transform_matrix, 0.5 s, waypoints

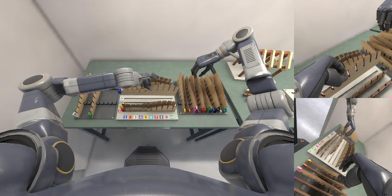R 544 -311 236, 0 0 -100, 0 100 0, 16, tips 15 32 124, 24 62 125, 6 63 125, -9 40 66, -22 39 59. L 478 -13 202, 0 -32 -95, -99 13 -4, 1, tips 16 -39 124, 20 -56 126, 4 -53 125, -13 -50 122, -27 -51 110. Base. Head 0 57. Camera 104 0 664, 54 0 -84, 0 -100 0
right matrix: -1.000 0.001 0.003 0.544 0.001 1.000 0.000 -0.311 -0.003 0.000 -1.000 0.236; gripper: 0.016; thumb: 0.015 0.032 0.124; index: 0.024 0.062 0.125; middle: 0.006 0.063 0.125; ring: -0.009 0.040 0.066; little: -0.022 0.039 0.059
left matrix: -0.132 -0.991 0.000 0.478 -0.939 0.125 -0.321 -0.013 0.319 -0.042 -0.947 0.202; gripper: 0.001; thumb: 0.016 -0.039 0.124; index: 0.020 -0.056 0.126; middle: 0.004 -0.053 0.125; ring: -0.013 -0.050 0.122; little: -0.027 -0.051 0.110
base: 0.000 0.000 0.000
head: 0.001 1.000

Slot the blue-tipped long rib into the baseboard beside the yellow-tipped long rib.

right matrix: -1.000 0.000 0.003 0.544 0.000 1.000 0.000 -0.311 -0.003 0.000 -1.000 0.236; thumb: 0.015 0.031 0.124; middle: 0.006 0.062 0.125; little: -0.021 0.039 0.060
left matrix: -0.211 -0.977 0.018 0.478 -0.923 0.193 -0.333 -0.013 0.321 -0.087 -0.943 0.141; gripper: 0.000; thumb: 0.015 -0.058 0.117; index: 0.020 -0.042 0.121; middle: 0.004 -0.051 0.123; ring: -0.012 -0.047 0.120
